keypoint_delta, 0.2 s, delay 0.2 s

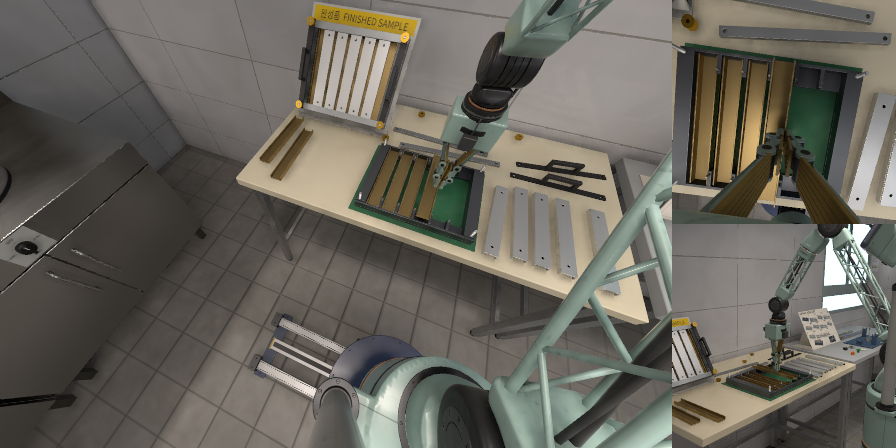R 329 561 494, 0 100 0, 92 0 -39, 2. Base. Camera 634, 0 86 51, 100 0 0

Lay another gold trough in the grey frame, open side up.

R500502500505501498497501501 B500500500
